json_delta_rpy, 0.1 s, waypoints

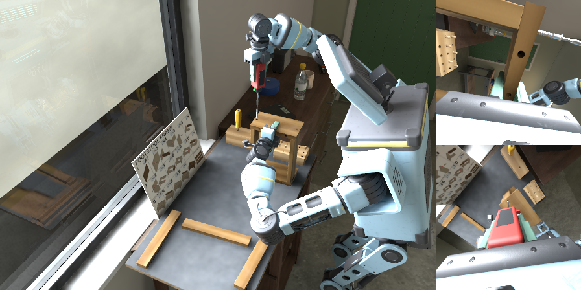R 525 -55 1334, 0 0 -100, -46 -89 0, 42. L 435 -51 1119, 0 -100 0, 0 0 100, 18. Base. Camera 40 1221 2078, 37 -69 -62, -90 -44 -4

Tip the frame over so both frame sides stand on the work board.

{"right": {"position": {"x": -1.0, "y": 0.1, "z": -10.2}, "rotation": {"roll": 0.4, "pitch": 0.2, "yaw": -0.1}, "grip": 0.29}, "left": {"position": {"x": 0.7, "y": 0.4, "z": 0.0}, "rotation": {"roll": -0.5, "pitch": 0.4, "yaw": 0.1}, "grip": 0.00}, "base": {"forward": -0.1, "left": 0.0, "turn_left": 0.0}}
